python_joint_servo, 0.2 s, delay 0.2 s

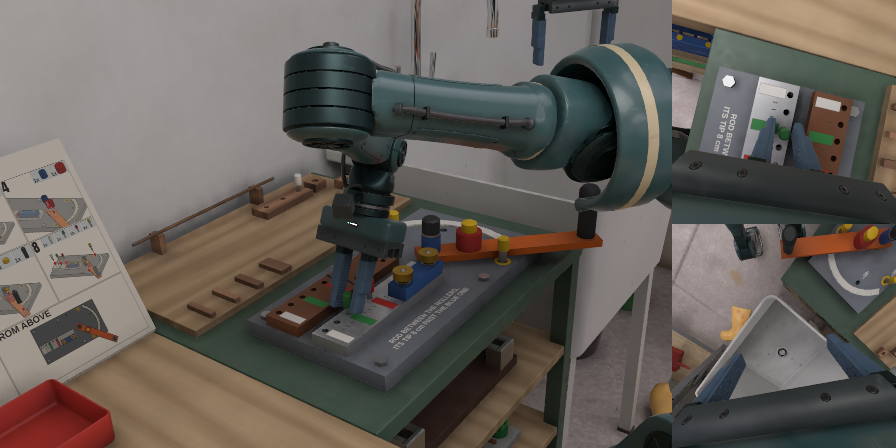R joints 116 8 -95 71 114 -97 63, 481 1 264, 0 0 -100, 0 100 0, 110. L joints 27 108 -52 132 78 -83 -18, 209 473 36, -24 31 -92, 79 61 0, 23. Torso joints 364. Base. Camera -681 700 581, 88 -21 -42, -26 -97 -5
right.servo_j([2.019, 0.147, -1.658, 1.240, 1.997, -1.696, 1.100])
right.gripper.move(0.110)
left.servo_j([0.469, 1.889, -0.912, 2.309, 1.362, -1.449, -0.323])
left.gripper.move(0.023)
torso.move(0.364)
base.move(0.000, 0.000, 0.000)

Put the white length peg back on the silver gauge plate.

right.servo_j([2.019, 0.148, -1.658, 1.241, 1.997, -1.696, 1.101])
left.servo_j([0.478, 1.901, -0.902, 2.315, 1.380, -1.457, -0.331])
left.gripper.move(0.025)
